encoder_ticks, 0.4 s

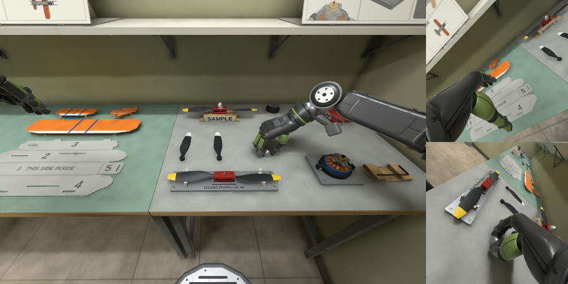R joints 95 55 -91 97 121 -68 -51, 458 -183 15, 1 0 -100, 3 100 0, 19, tips 15 29 124, 24 62 125, 7 63 125, -10 40 63, -21 39 57. L joints 119 84 -66 119 97 -105 36, 334 369 219, 0 0 -100, -100 0 0, 96, tips 15 12 123, 21 -106 124, 4 -106 125, -13 -107 122, -28 -104 102. Torso joints 268. Base. Head 0 43. Camera 104 1 392, 73 0 -68, 0 -100 0
3130,2677,1016,3154,3422,1276,1467,19,15,29,124,24,62,125,7,63,125,-10,40,63,-21,39,57,3405,3000,1295,3399,3154,857,2456,96,15,12,123,21,-106,124,4,-106,125,-13,-107,122,-28,-104,102,268,0,0,2048,2047,2538

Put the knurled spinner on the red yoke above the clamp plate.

3170,2662,1020,3141,3456,1233,1457,4,16,40,121,23,57,123,6,58,123,-10,40,59,-21,41,54,3404,3003,1294,3401,3153,860,2456,96,15,12,123,21,-106,124,4,-106,125,-13,-107,122,-28,-104,102,269,0,0,2048,2046,2537
